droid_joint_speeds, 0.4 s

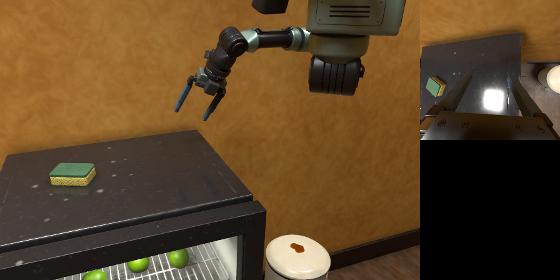R joints 84 94 -83 138 71 -74 -71, 448 -76 1000, 53 -2 -85, -67 -62 -40, 80. Torso joints 546. Camera -25 777 1330, 40 -83 -40, -90 -43 -1

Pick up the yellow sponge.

[-0.67, 0.06, -0.18, -0.22, -0.26, 0.17, -0.39, 0.00, -0.001]
